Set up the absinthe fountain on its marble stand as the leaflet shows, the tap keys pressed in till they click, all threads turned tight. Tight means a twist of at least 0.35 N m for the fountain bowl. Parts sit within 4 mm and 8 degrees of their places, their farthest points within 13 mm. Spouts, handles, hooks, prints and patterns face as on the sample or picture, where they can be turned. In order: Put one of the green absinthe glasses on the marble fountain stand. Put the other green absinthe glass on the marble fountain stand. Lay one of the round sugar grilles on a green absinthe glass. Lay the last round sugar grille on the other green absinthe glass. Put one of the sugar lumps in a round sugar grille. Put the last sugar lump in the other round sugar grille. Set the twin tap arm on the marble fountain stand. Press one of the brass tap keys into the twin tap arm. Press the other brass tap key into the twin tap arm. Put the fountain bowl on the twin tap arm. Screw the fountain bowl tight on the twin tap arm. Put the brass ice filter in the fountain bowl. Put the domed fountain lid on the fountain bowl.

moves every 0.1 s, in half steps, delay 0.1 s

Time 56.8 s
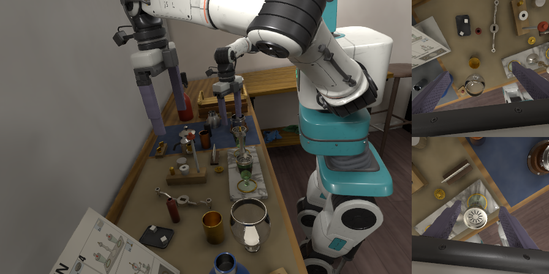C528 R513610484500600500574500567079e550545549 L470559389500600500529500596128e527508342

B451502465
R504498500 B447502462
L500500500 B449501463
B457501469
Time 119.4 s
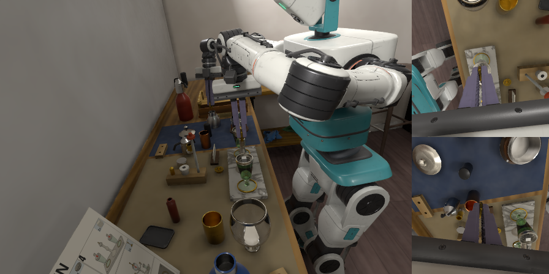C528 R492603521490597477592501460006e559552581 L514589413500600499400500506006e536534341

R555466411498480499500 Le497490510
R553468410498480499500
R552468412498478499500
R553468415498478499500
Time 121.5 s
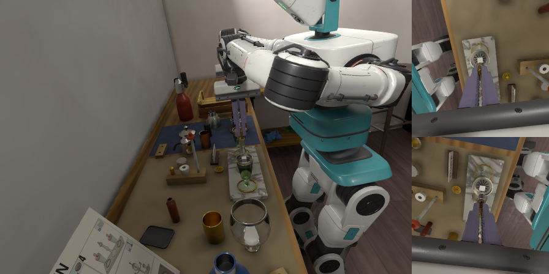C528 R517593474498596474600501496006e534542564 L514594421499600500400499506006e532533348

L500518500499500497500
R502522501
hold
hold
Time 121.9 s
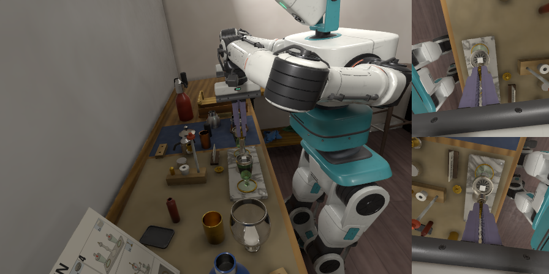C528 R517593474497596473600502496006e534542565 L514595421499600500400499505006e531533348

R502512501 L498508499
R502500501 L498504499
R500488504 L500502500
R500478509 L501500498
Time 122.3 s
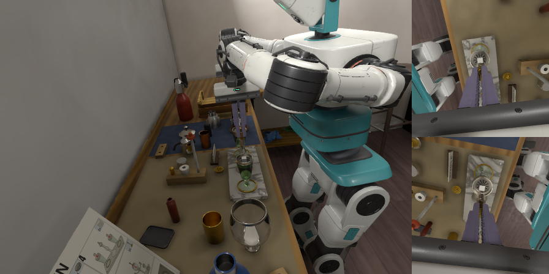C528 R517593474499597474600501496006e534542564 L514595421500600500400500506006e531534348

R502472517
R502476526
R500486521
hold
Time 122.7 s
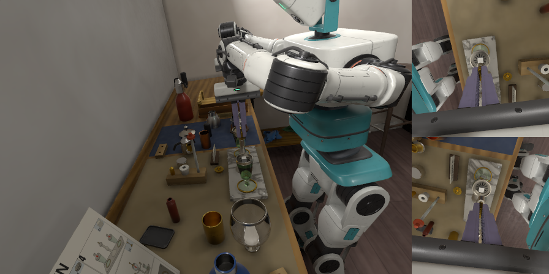C528 R517588479498597474600501496006e536541566 L514595421500600500400500505006e531534348

hold
hold
R500510487e493492492
R502520476
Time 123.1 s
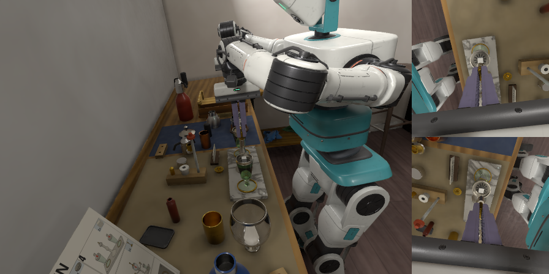C528 R517588479499597474600500496006e537541567 L514595421500600500400500506006e531534348

R501522478
R499520486
R499516493
R501512498
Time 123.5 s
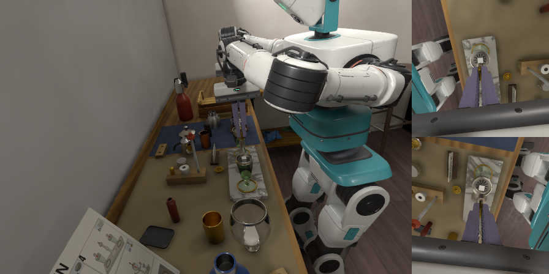C528 R517592474499597474600500496006e534541564 L514595421500600500400500506006e531534348

R500512500
R500510500
R501508498
hold
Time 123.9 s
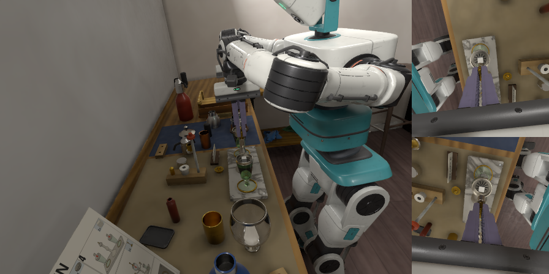C528 R517594475498597474600501496006e534542564 L514595421500600500400500505006e531533348

hold
R500506500
hold
hold
R500498500501500498500
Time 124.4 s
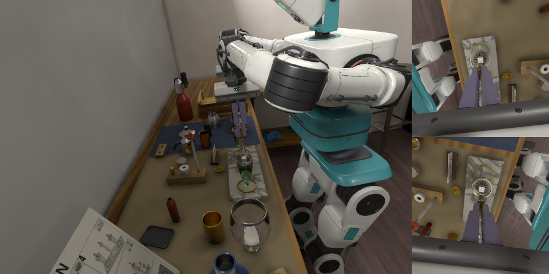C528 R517594475498597474600501496006e534542565 L514595421500600500400500505006e531533348

R499492502
R499490502
hold
R501502503
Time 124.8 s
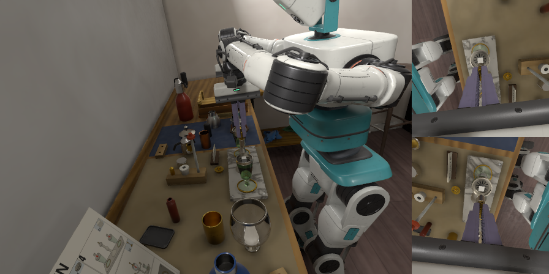C528 R517593475499597474600500496006e534542564 L514595421500600500400500505006e532534348

R499508502
R499510502
R502508501
hold
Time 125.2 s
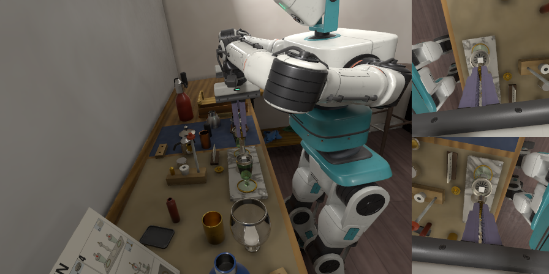C528 R517594475499597474600500496006e534542565 L514595421500600500400500505006e531534348

hold
R500506500
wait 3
R500508500
hold
R500506500
hold
R502506501
hold
hold
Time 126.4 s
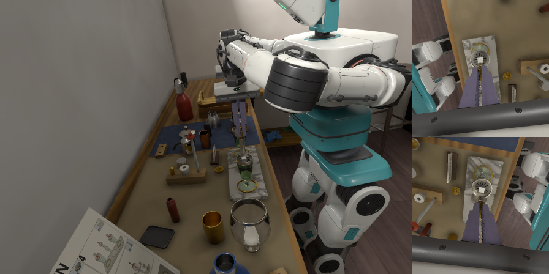C528 R517594475499597474600500496006e534542565 L514595421500600500400500506006e531533348

hold
R500508500
R502508501
R504506500
R503506499
R499506497
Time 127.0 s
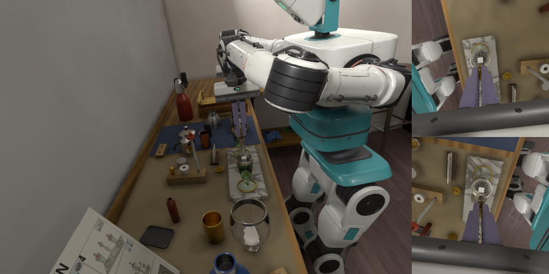C528 R517594475498597474600501496006e534542565 L514594421500600500400500506006e532533348

hold
R497508496
R496506495
R496506498
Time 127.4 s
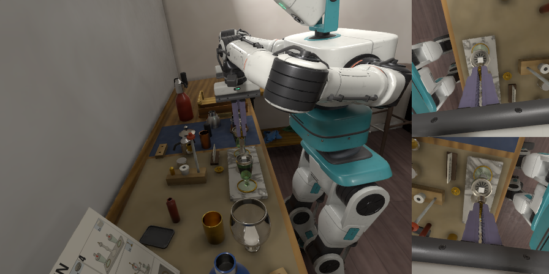C528 R517595475499597475600500496006e534542564 L514594421500600500400500505006e532533348

R500506500
hold
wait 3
R499508502
hold
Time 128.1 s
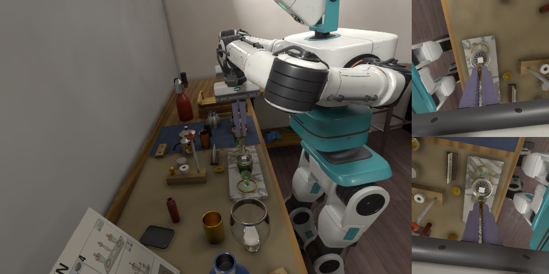C528 R517595475499597474600500496006e534542565 L514595421500600500400500505006e532533348

R499506502
R498506504
R500506504
R502506505
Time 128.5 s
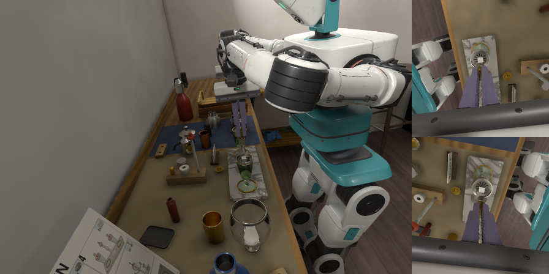C528 R517595475499596474600500496006e534543565 L514594421500600501400500505006e532533348

R503508506
R504508505
R503506504
R499506502
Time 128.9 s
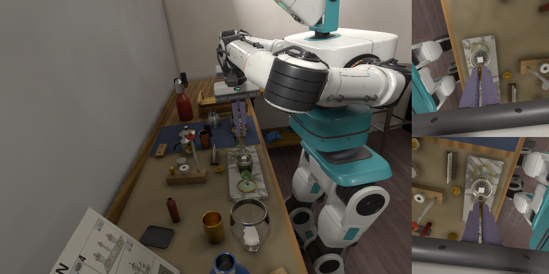C528 R517595475498596473600501496006e535543566 L514594421500600501400500506006e532533348

hold
R500508500
hold
hold
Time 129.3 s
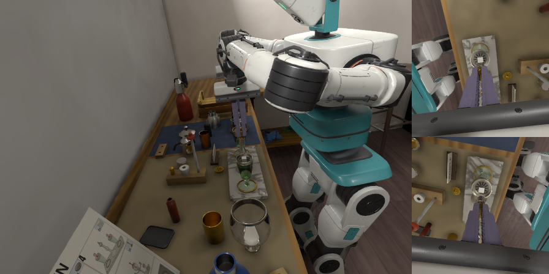C528 R517595475499596474600500496006e535543565 L514594421500600500400500506006e532533348

R504506502
R504506500
R504506497
R502508496
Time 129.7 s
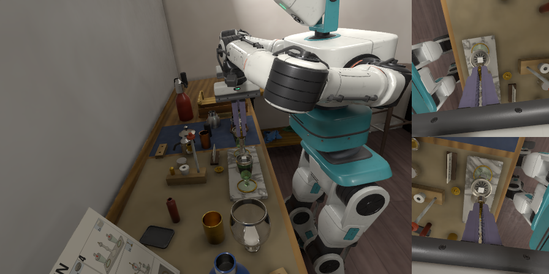C528 R518595475498597474600501496006e535543565 L514594421500600500400500506006e532533348

R499508497
R498506495
R498506492
R495506493
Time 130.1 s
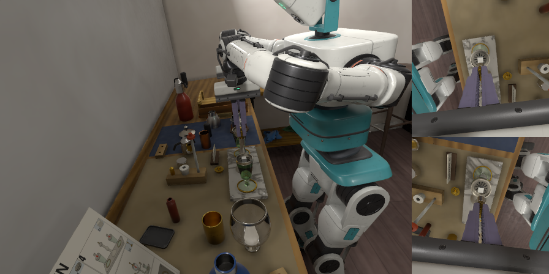C528 R518595475499597475600500496006e534542564 L514594421500600500400500506006e532533348

R495506493
R496506491
R494506490
R493506492
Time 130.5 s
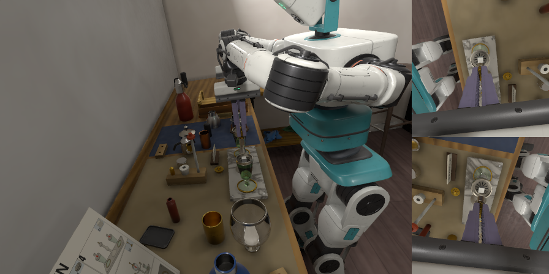C528 R517595475499597476600500496006e533542564 L514594421500600500400500505006e532533348

hold
R493506492
R492504493
hold
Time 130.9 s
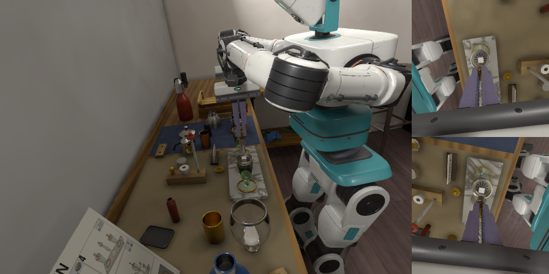C528 R517595475500597476600499496006e533542563 L515595421500600500400500505006e532533348

R493506496
hold
R494506499
R495504502
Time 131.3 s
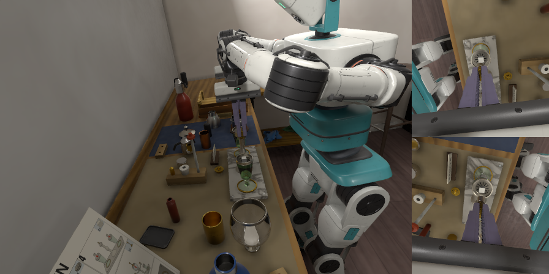C528 R517595475500597475600499497006e533542564 L515595421501600500400501505006e532533348

R496506503
R498506504
R499506506
R501506507
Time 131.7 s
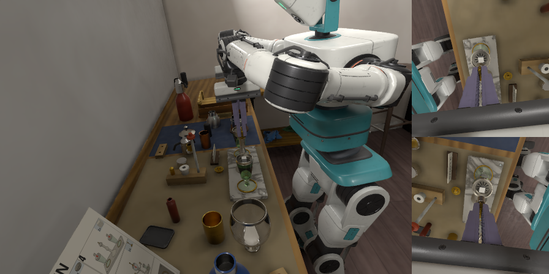C528 R517595475499596473600500496006e534543565 L515595421501600500400501506006e531533348

R502506508
R505508507
R500508504
R496508503
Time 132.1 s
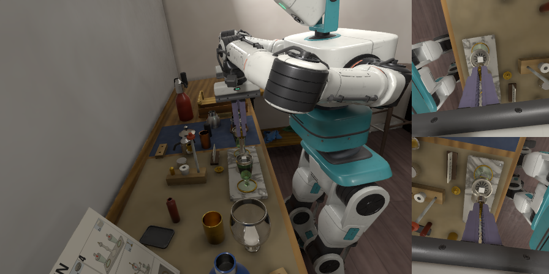C528 R517595475498596473600501496006e535543566 L514594422500600501400500506006e532533348

hold
R497508501
hold
hold
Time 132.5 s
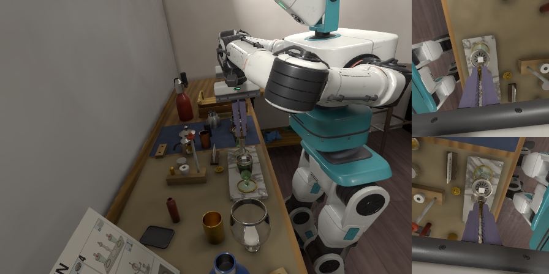C528 R517595475499596474600500496006e534543565 L515594421500600501400500505006e532533348

R499508502500500500500
R500510500
R500512500501500498500
hold
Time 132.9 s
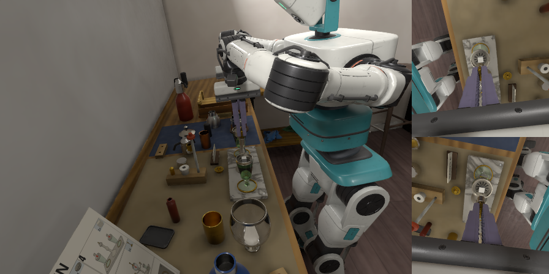C528 R517595475499596473600500496006e535543565 L514594421500600500400500506006e532533348

R500512500501500498500
R500510500
hold
R500510500
hold
hold
R500508500
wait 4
R500506500
hold
hold
R500508500
R499508502
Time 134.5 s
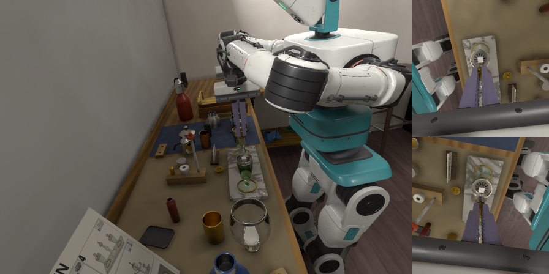C528 R517595475499596473600500496006e535544565 L514594421500600501400500506006e532533348

hold
R501508503
R502508501
hold
R501506498501500498500
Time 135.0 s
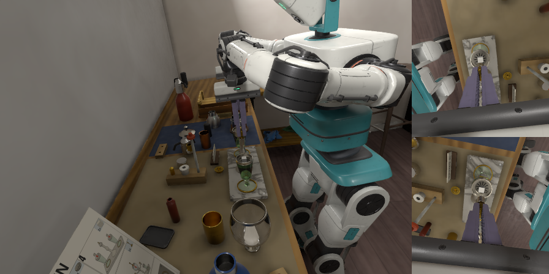C528 R517595475499596473600500496006e535544566 L514594421500600500400500506006e532533348

hold
R499508497
R496508498
hold
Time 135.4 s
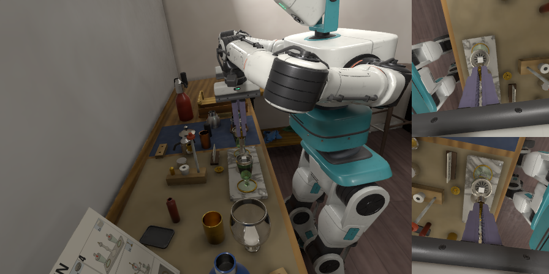C528 R517595475499596473600500496006e534544565 L514594421500600500400500506006e532533348

hold
R496506500
R497506501
R496508503
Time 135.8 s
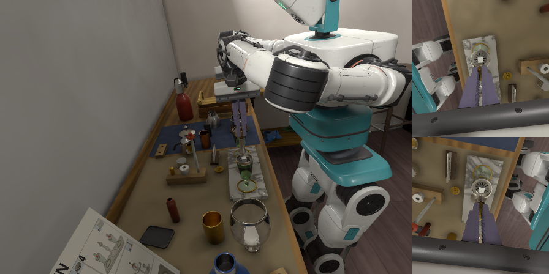C528 R517595475500596473600499497006e534544565 L515594421500600500400500505006e532533348

R498508504
R500506504
R502506505
R503508504
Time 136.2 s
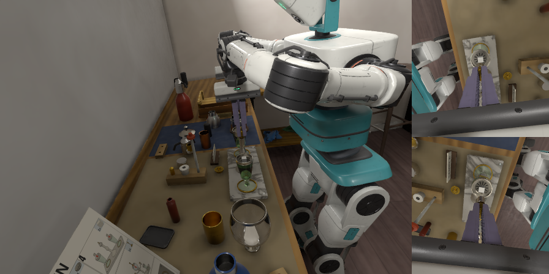C528 R517595475500596472600499497006e535544566 L515594421500600501400500506006e532533348

R504508505
hold
R504508502
R504508500
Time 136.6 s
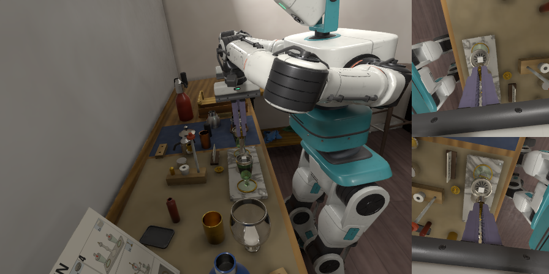C528 R517595475499596472600500496006e536544566 L514594421500600501400500506006e532533348

hold
R501508498
hold
R500506496
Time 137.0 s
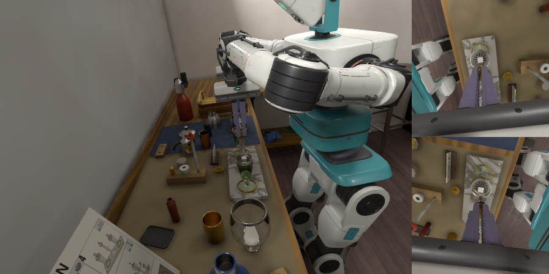C528 R518595475499596473600500496006e535544566 L514594421500600500400500506006e532533348

R497508494
R496508495
R495506493
R495506493
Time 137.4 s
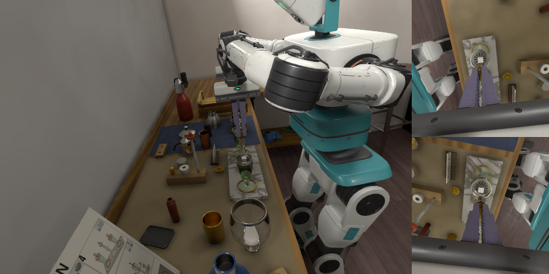C528 R517595475500596474600499497006e534544565 L514594421500600500400500505006e532533348

R493506492
hold
R495506493
R492506493
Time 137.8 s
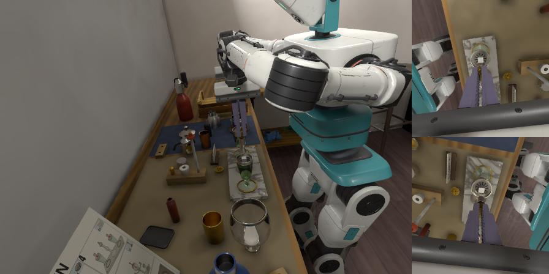C528 R517595475500597474600499497006e533543564 L515594421500600500400500505006e532533348

hold
R493506496
hold
R494506499
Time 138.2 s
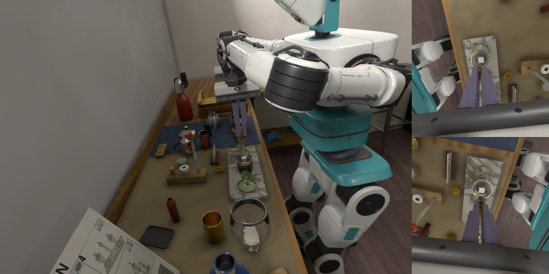C528 R517595475501596474600498497006e533544564 L515595421501600500400500505006e532533348

R495506502
R496506503
hold
R499506506
